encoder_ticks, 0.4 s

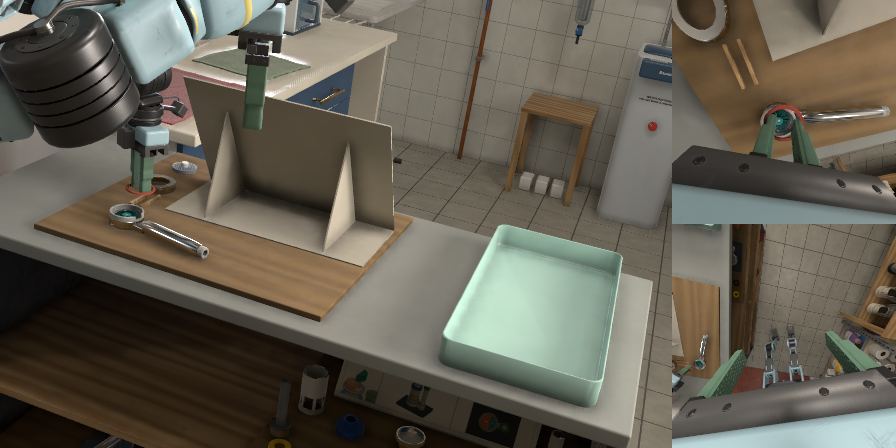R joints 120 23 -74 78 -77 115 -120, 482 -130 446, 0 0 -100, 0 -100 0, 110. L joints 65 93 -76 126 78 -69 70, 286 441 92, 1 -1 -100, 57 -82 1, 22. Torso joints 500. Base. Camera 483 -1146 754, 10 91 -40, 99 -5 13
3412,2309,1204,2936,1169,3357,686,110,2784,3106,1183,3480,2932,1257,2842,22,500,0,0,2048

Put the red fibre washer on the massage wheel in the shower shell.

3412,2308,1204,2936,1169,3357,686,110,2743,3105,1149,3499,2874,1311,2881,25,500,0,0,2048
